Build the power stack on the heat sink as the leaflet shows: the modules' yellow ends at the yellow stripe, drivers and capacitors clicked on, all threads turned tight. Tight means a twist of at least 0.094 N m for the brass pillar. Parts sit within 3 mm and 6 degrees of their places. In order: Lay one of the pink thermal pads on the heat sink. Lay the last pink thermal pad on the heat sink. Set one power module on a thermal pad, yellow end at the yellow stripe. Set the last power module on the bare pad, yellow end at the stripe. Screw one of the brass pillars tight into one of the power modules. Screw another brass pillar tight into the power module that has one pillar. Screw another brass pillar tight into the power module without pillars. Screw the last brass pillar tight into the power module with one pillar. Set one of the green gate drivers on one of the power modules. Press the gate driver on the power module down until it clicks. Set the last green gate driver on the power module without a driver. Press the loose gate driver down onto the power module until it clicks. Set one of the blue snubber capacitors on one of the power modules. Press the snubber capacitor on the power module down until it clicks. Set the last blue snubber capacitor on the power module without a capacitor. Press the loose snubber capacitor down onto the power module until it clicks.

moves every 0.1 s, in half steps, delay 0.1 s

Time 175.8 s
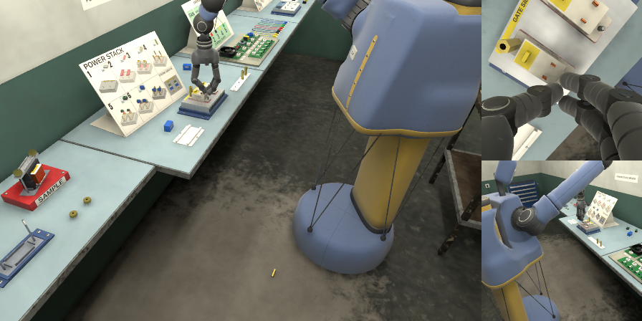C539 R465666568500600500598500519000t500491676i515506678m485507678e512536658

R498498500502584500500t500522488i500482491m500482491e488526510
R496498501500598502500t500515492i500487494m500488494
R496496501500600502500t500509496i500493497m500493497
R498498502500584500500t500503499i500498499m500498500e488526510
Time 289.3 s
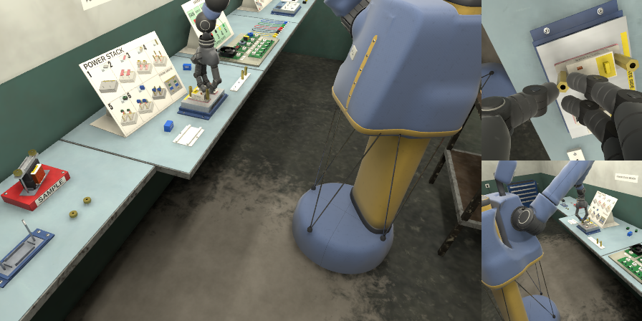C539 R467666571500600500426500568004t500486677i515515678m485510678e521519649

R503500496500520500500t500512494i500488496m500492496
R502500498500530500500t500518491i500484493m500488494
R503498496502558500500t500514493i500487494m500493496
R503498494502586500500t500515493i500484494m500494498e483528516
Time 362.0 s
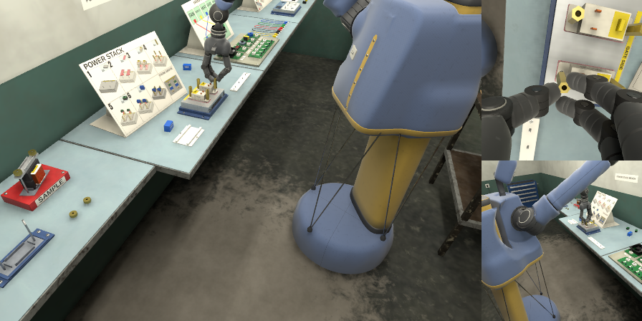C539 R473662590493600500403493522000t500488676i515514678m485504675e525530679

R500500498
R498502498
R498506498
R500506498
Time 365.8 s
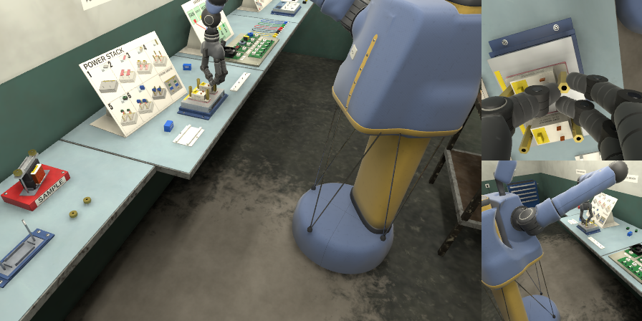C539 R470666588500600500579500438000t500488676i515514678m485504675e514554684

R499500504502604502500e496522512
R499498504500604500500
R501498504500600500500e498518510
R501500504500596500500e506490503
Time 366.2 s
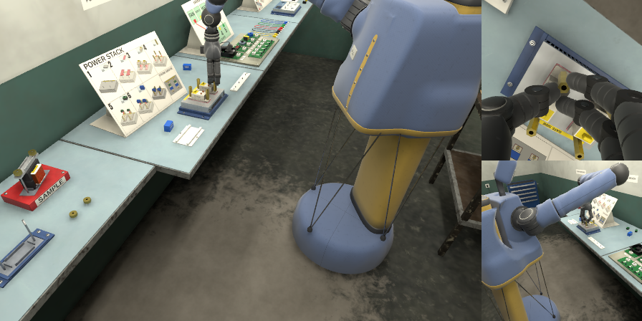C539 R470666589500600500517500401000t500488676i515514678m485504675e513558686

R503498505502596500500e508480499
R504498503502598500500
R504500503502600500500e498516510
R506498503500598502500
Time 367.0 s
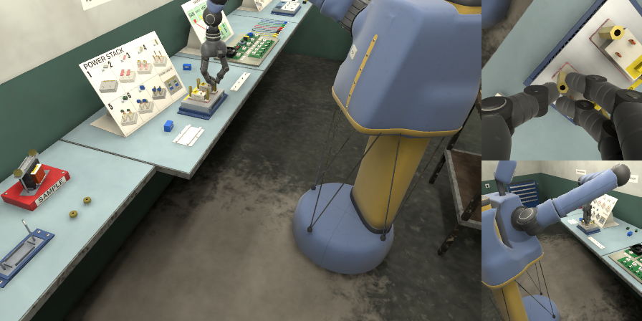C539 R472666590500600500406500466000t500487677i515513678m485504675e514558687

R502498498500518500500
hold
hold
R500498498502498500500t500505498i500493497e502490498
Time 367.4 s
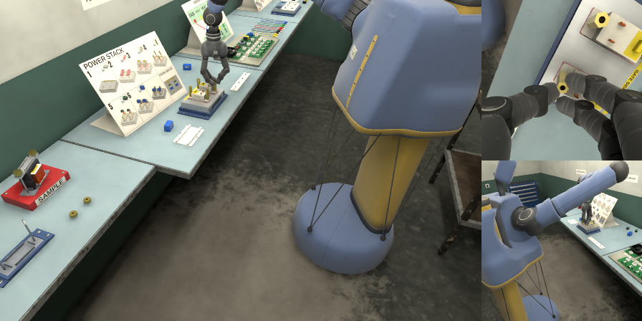C539 R472666590500600500400500491000t500486677i515513678m485504675e515553686

R500496498502494500500t500501500i500498500e505480493
R500496498500492500500t500499500i500501500m500501500e507476491
R500494498500488502500t500498500i500502500m500503500e507478495
R500496500500476502500t500497499i500504499m500504500
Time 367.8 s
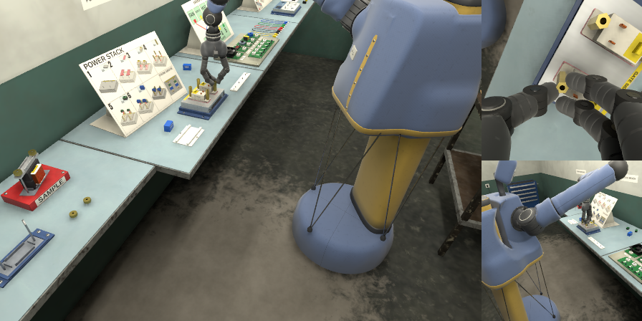C539 R472666590501600500401501488001t500485677i515513678m485504675e516549685

R500496498500462500500t500495500i500506500m500508501e503490496
R498498498500436500500t500495499i500504500m500511501
R497496495500414500500t500498500m500510502e504484490
R497496495500404500500
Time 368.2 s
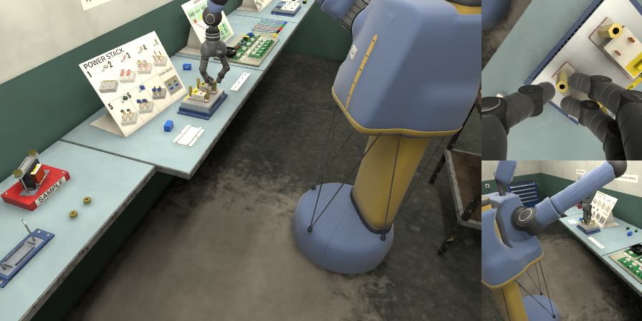C539 R471666590500600500408500461013t500480677i515519678m485511676e517546683

R499496496500406500500m500504501e499500496
R499496496500408500500m500502501
R497498493500406500500
R497496491500402502500e502484488
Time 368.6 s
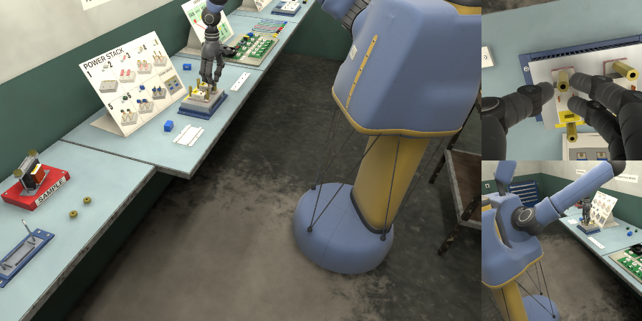C539 R470666590500600500453500412017t500480677i515519678m485518678e517544682

R501496492500400502500e504480488
R503496492500400500500e504480488
R503498492500400500500e504482486
R503498492500400500500e504482486
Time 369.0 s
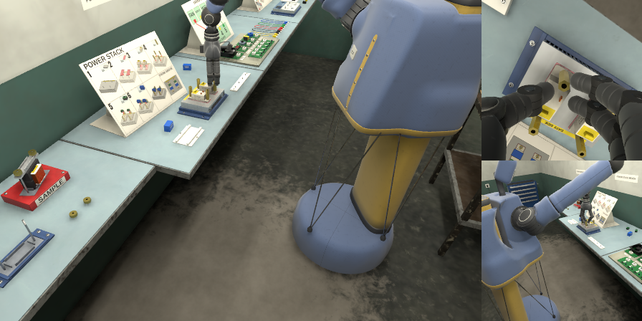C539 R470665589500600500523500403017t500480677i515519678m485519678e518540679

R505496493498398500500e506482489
R507498493500398500500e506482489
R507498493500400500500e506482487
R507498495500400500500e506480487
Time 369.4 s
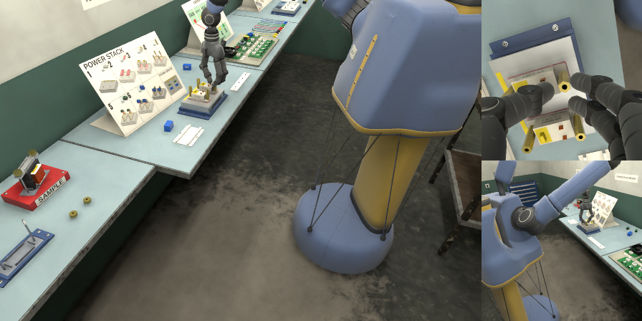C539 R470665587500600500582500443017t500480677i515519678m485519678e520535676

R507496495500400500500
R509496497500400500500e508480489
R509496497498400500500e510480489
R508498499498398500500e510478489
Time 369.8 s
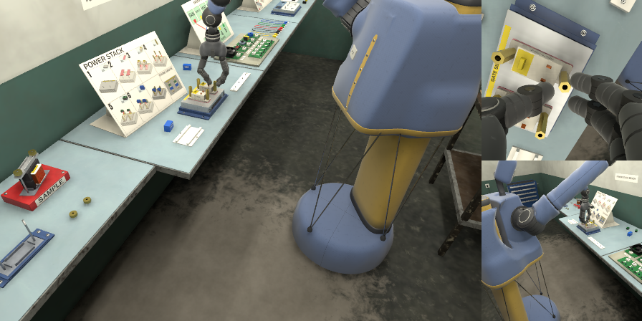C539 R471665587500600500599500511017t500480677i515519678m485519678e521530672

R508496501500398502500e510478487
R508496501500400502500e510480487
R508498501500400500500e510480487
R506498503500400500500e510480485
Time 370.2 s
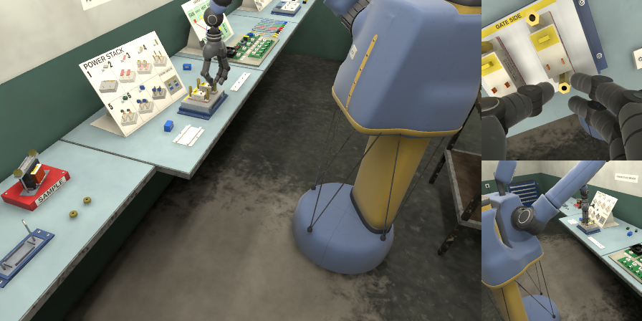C539 R473665587500600500566500575017t500480677i515519678m485519678e524525669

R505498505500400500500
R505496505498398500500e510480485
R503496505498400500500
R501496504500400500500
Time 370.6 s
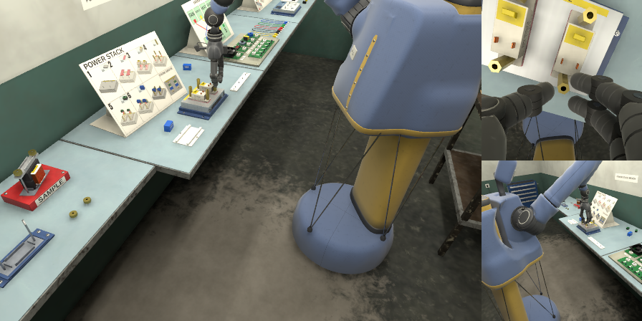C539 R473665588500600500499500600017t500480677i515519678m485519678e527520666

R501498504500404500500
R500498502500422500500e497508506
R502500502500442500500e488528526
R502500502500468500500
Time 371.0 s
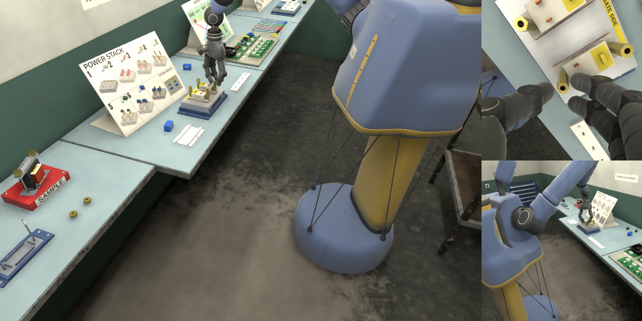C539 R473665589500600500438500578017t500480677i515519678m485519678e528517664

hold
hold
R503496496
hold
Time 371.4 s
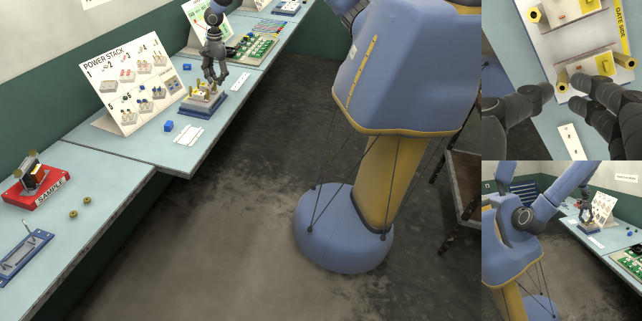C539 R473666590501600500427500569017t500480677i515519678m485519678e527519666

Rt500505500i500496500m500495500e493512509
R502498498500504500500
R502498498500506500500t500505500i500496500m500495500e489524519
R503498496500508500500t500505500i500496500m500495500e486528522
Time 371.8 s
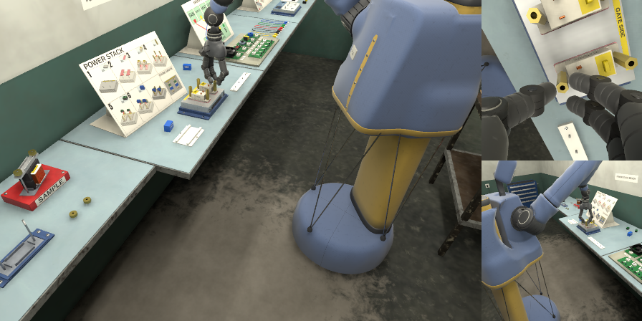C539 R473666590501600500428500570010t500483677i515516678m485516678e527520667

R502498498500510500500t500500499i500496500m500495500e486528522
R502496498500510500500t500499500i500501500m500495500e487526518
R502498498500510500500t500502500i500499500m500499500e489526519
R503498496500514500500t500511497i500495498m500495498e492520513
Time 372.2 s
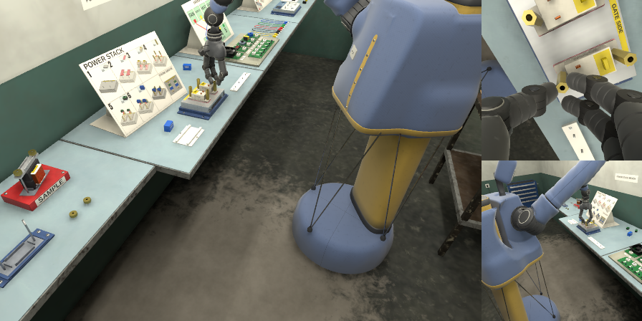C539 R473666590501600500433501574006t500484677i515514678m485510678e525525671

R503498496502516500500t500517493i500488496m500491495
R503498496502520502500t500520490i500485494m500488494
R501496496502532502500t500518491
R501496496500560500500t500518491i500484493m500494497
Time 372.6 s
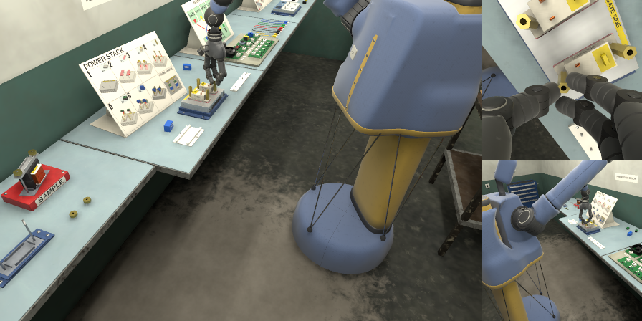C539 R474666589500600500442500581000t500488676i515514678m485502674e524527672

R501496494500586500500m500495498
R501496494500598500500e488524512
R499496494502602500500
R499496494502600500500
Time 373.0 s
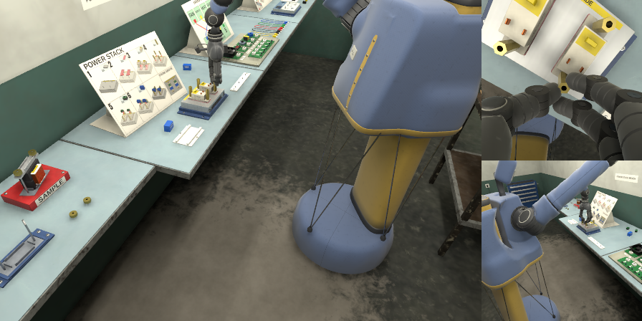C539 R474666588500600500492500600000t500488676i515513678m485500674e522531675

R497496493502602502500e488528512
R497496495500600502500
R497496495500600500500e491522509
R497496495500600500500
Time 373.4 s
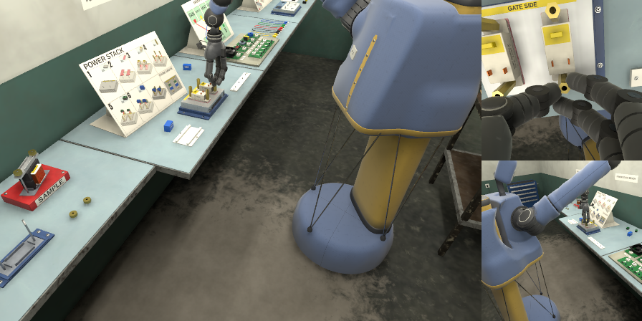C539 R473666587500600500560500580000t500488676i515514678m485500674e520536677

R496496497502602500500
R494496499502604500500e488528510
R496496499500604500500
R496496499500604500500e492524511
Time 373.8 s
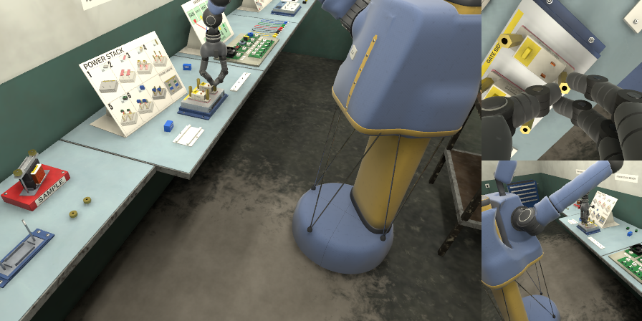C539 R472666587500600500598500520000t500489676i515514678m485500674e518541678

R496496501500604500500
R498496502502606500500
R498496502502604500500t500516492i500482493e492524511
R498496502502602500500
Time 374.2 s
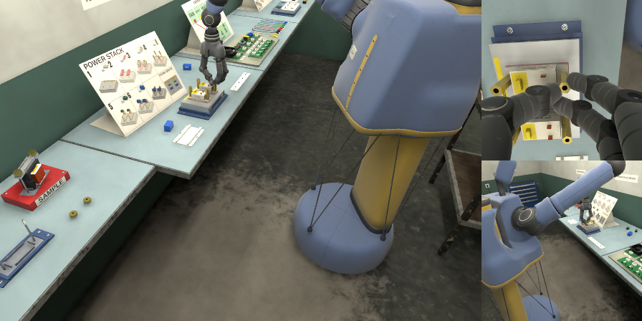C539 R470666588500600500585499447000t500489676i515514678m485500674e516546681

R500496502502600500500e494520511
R499496504500600500500
R500496502500600500500e498520514
R501496504502600500500
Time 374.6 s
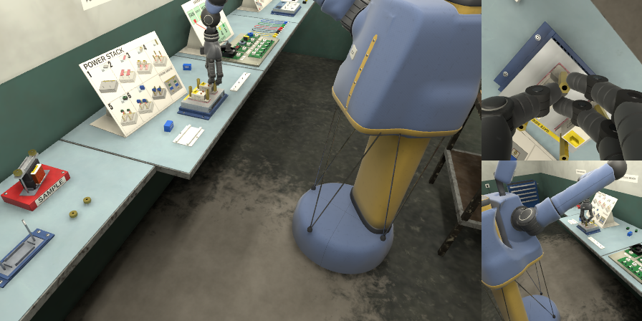C539 R470666589501600500537500407000t500489676i515514678m485500674e515550683

R502496502502600500500
R502496502502600502500e498520514
R504496503500598502500
R504496501500600500500e498516510
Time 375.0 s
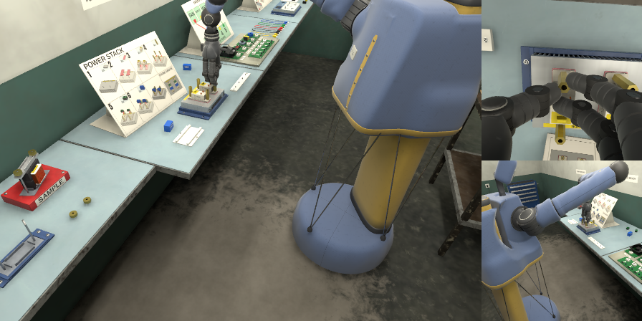C539 R470666590500600500457500409000t500489676i515514678m485500674e515554685

R504496501500600500500
R504496499502598500500e497514508
R504496499502584500500e502494500
R504496499500566500500e511466492
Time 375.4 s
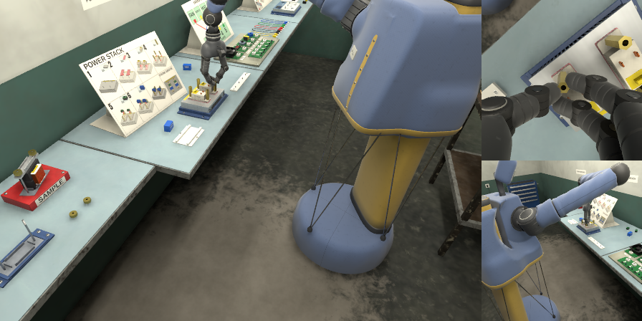C539 R472666590500600500409500459000t500488676i515513678m485500674e514557687

R502496498500538500500e511466492
R500496500500516500500
hold
hold
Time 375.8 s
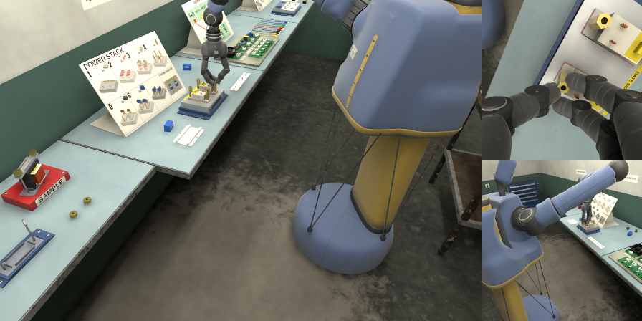C539 R472666590500600500400500490000t500488676i515513678m485500674e516552686

R502498498500500500500
hold
hold
hold
R502498498500500500500
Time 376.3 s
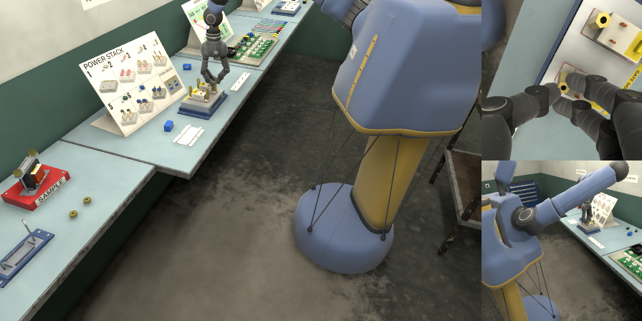C539 R472666590501600499400500491000t500488676i515513678m485500674e516552686

hold
hold
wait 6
R500496498500496500500t500511495i500489495m500498499
R498494500502492502500t500503499i500497499m500499500
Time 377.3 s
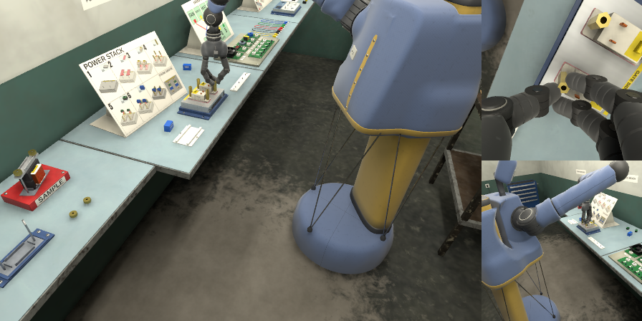C539 R472666590501600499400500491000t500488676i515513678m485500674e516552686

R498492500502490502500t500499500i500501500m500501500
R500492498502486500500t500498500i500502500m500503500
R500494498500476500500t500498499i500503500m500504500
R498496498500462500500t500496499i500505500m500508501
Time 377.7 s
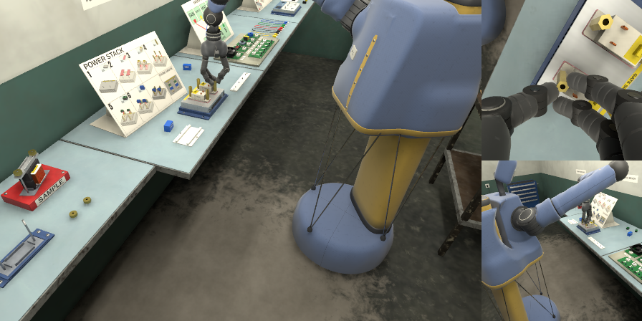C539 R472666591500600500401500484000t500485677i515515678m485501674e516551686

R498496498500436500500t500494500i500505500m500513503e503490496
R497496495500414500500t500496500i500502500m500513503
R497498495500402500500m500510503e503484492
R497500493500400500500
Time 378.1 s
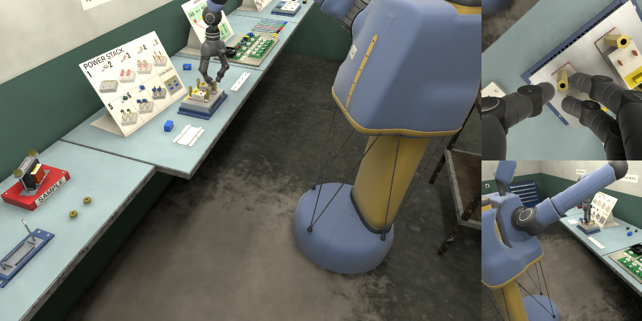C539 R471665590500600500417500444014t500480676i515520678m485513676e516549684

R497496493500400500500m500503501e504482490
R499496494500400500500
R499496492500398500500e504480488
R501498492500398500500e504480486
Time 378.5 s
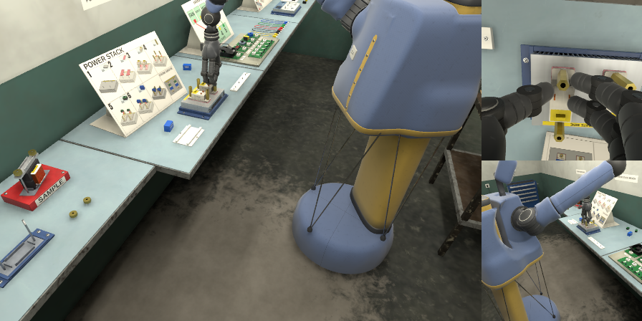C539 R470665590500600500466500406017t500480676i515519678m485518678e517545682

R501496492498400500500e504480486
R503498492500400500500e504482488
R505498493500398502500e504482486
R505498493500400502500e504482486
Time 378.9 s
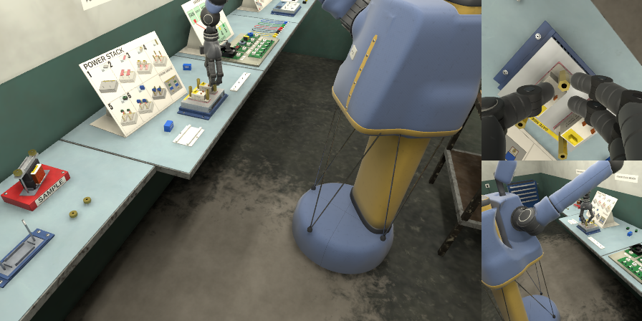C539 R470665588500600500546500411017t500480676i515519678m485518678e518540678

R505494493498400500500e506482489
R507496495500398500500e506482487
R509498495500396500500
R509498495500396500500e506478487
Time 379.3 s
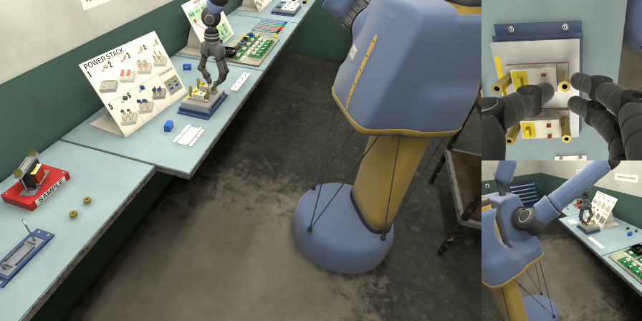C539 R470665587500600500590500457017t500480676i515519678m485518678e520535675

R509498497500396500500e508476487
R508496499500398500500e510476489
R510496500498400500500e511480492
R508496501498400500500e512480490
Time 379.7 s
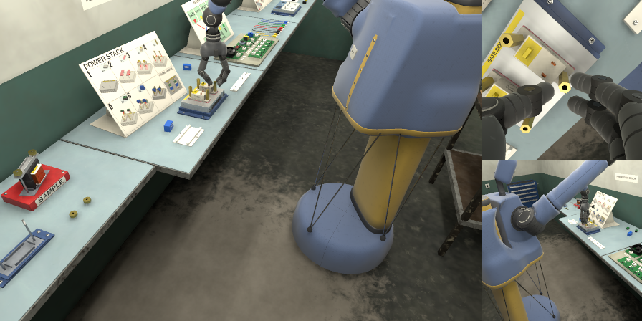C539 R472665587500600500592500538017t500480676i515519678m485518678e522530672

R508496501500400502500e510480489
R508498503500398500500e510480489
R506496503500398500500e510480487
R503498505500400500500
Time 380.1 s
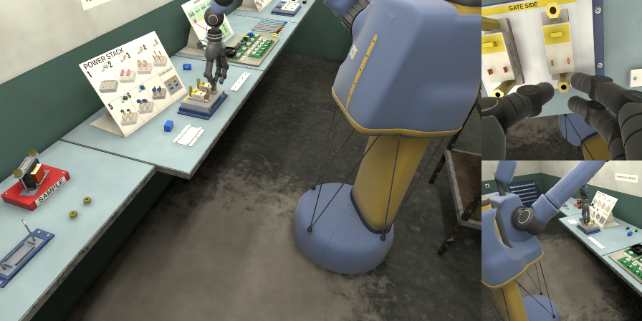C539 R473665587500600500552500586017t500480676i515519678m485518678e524525669

R503496505500400500500e510480487
R503498505498400500500
R501496504498400500500e511478483
R501498504500410500500e503492494
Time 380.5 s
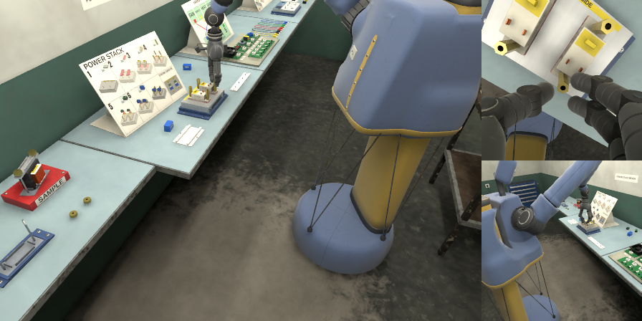C539 R473665589500600500481500598017t500480676i515519678m485518678e527520666

R500498502500428502500e491520517
R500500502500454500500e485534530
R502498502500478500500
hold
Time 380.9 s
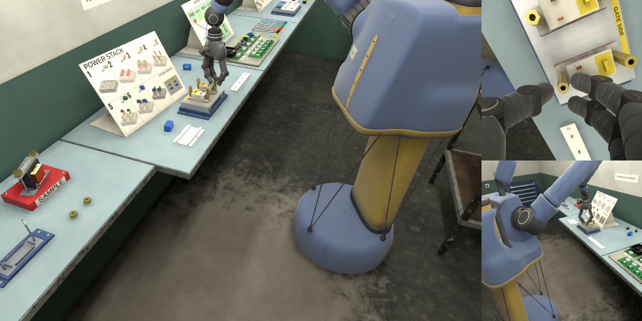C539 R473666590500600500428500569017t500480676i515519678m485518678e527521668

hold
hold
hold
R500498498500504500500t500503501i500496500m500496500e490516511
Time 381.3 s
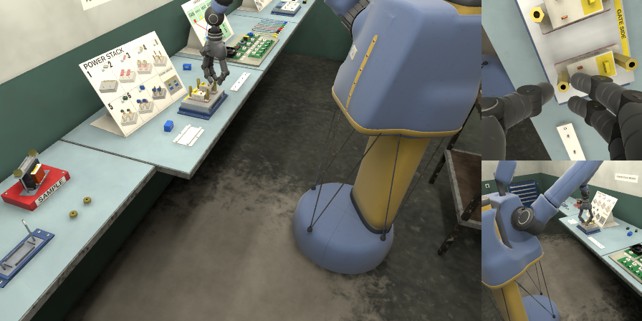C539 R473665590500600500426500567017t500480676i515519678m485518678e527521668

R502498498500508500500t500504501i500495500m500495500e487524516
R502498498500508500500t500504500i500495500e487528518
R502498498500508500500t500506500i500495500m500495500e487528518
R503500496500510500500t500506500i500495500m500495500e487528518
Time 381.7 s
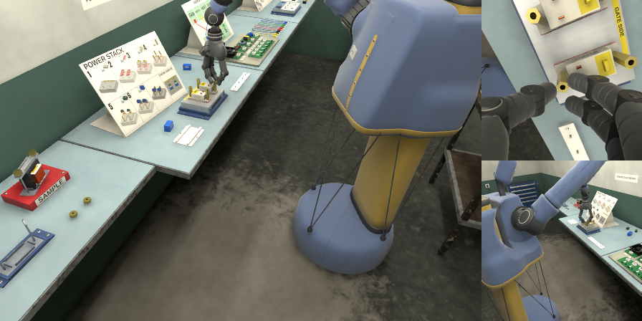C539 R473665590500600500429500570009t500483677i515515678m485514678e525525671

R503500496500510500500t500500499i500499500m500495500e487526516
R503500496500512500500t500499499m500495500e490522511
R502500498502516500500t500508497i500493497m500496498
R502500498502522500500t500516494i500487495m500492496
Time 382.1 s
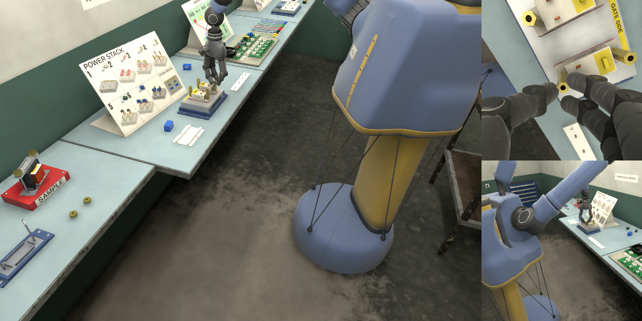C539 R473666590500600500435500576005t500485677i515514679m485509678e524529674

R503498496500530500500t500519492i500486494m500491495
R503498496500556500500t500519492i500484494m500492496
R501498494500584500500t500518492i500483493
R501498494502598500500e487524508
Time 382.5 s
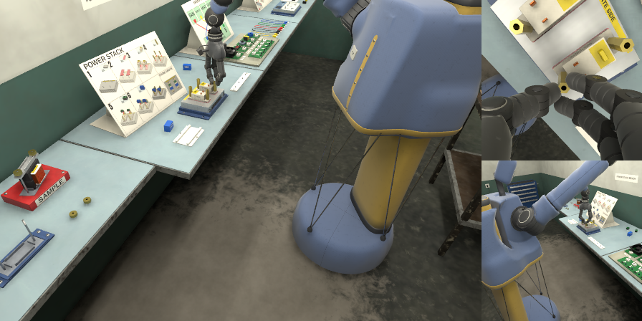C539 R474666589500600500455500589000t500488676i515514678m485501674e522531675

R499498494502602500500
R499498494502602500500e489522508
R499498496500602500500
R497496495500602500500
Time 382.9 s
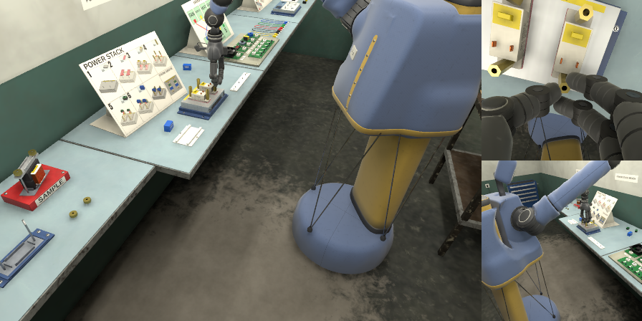C539 R473666588500600500524500597000t500489676i515514679m485501674e520536677

R497498495500602500500e488526510
R496498497502602500500
R496496497502602500500
R496498497500600500500e490526511
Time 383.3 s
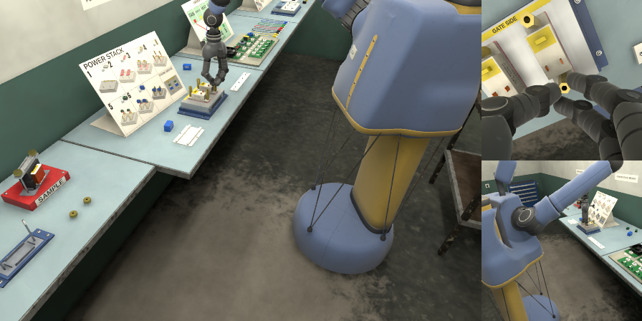C539 R472666587500600500583500556000t500489676i515514679m485501674e518540678

R496498499500600500500i500481492
R496496499502600500500
R496498499502600500500e493524509
R498498502500602500500
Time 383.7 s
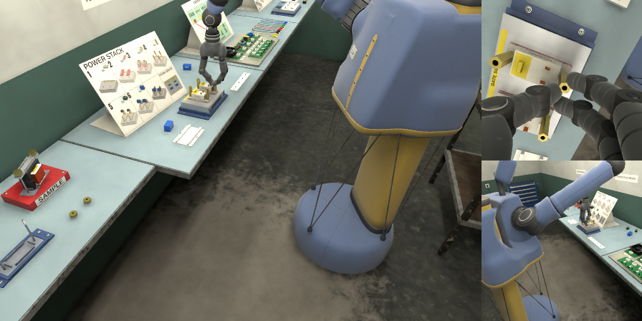C539 R471666587500600500599500487000t500489676i515514679m485501674e516545680

R498496502500600502500e496522514
R497498504500600500500
R500498502502600500500
R500498502502600500500e494522509
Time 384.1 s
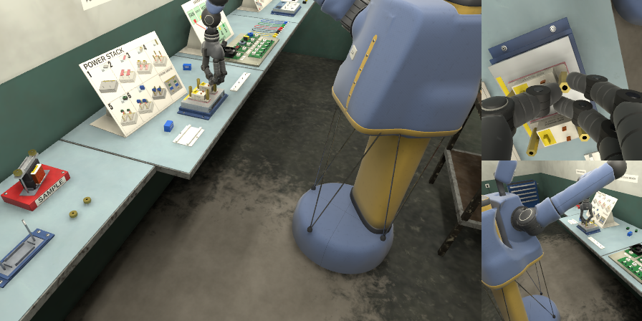C539 R470666588500600500566500425000t500489676i515514679m485501674e515549682

R500496502502600500500
R502496502500600500500e498520514
R502498502500600502500
R504496503502600502500e498518512
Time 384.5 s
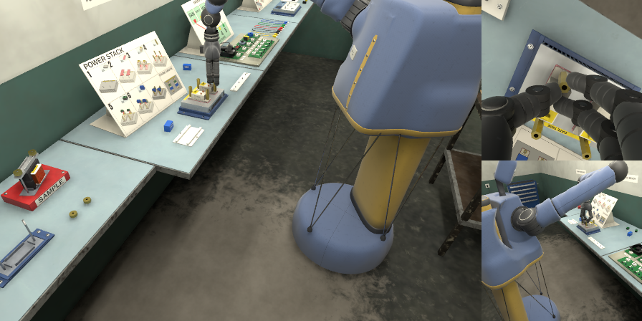C539 R470666589501600500499500400000t500489676i515514679m485501674e514553685

R504496503502600500500
R504498503500600500500e497518508
R504498501500600500500
R504496501500602500500
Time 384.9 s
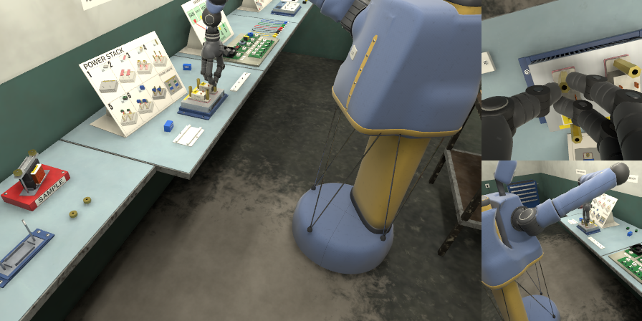C539 R471666590500600500434500425000t500489676i515514679m485501674e514557687

R504498501502592500500e501502504
R504498499502574500500e509470493
R502496498502548500500e512460490
R500496498500524500500
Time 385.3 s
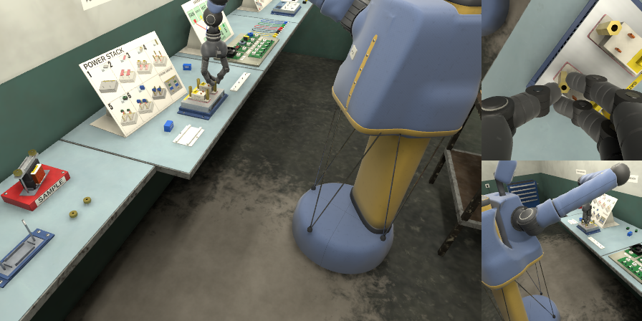C539 R472666590500600500402500480000t500489676i515514679m485501674e514556687

hold
R498498500
hold
Rt500509496i500489496m500498499e502494498
